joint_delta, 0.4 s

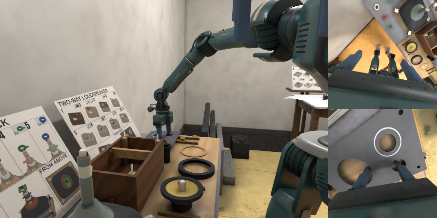R joints 70 86 -125 67 -62 45 -159, 231 -650 28, -6 4 -100, -80 -60 2, 72. L joints 111 34 -84 104 -68 103 -107, 401 114 444, 0 0 -100, 0 -100 0, 110. Torso joints 486. Base. Camera 630 328 417, -36 -90 -23, -93 38 -1

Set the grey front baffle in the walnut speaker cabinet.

R500500500500501500500456 B500500500
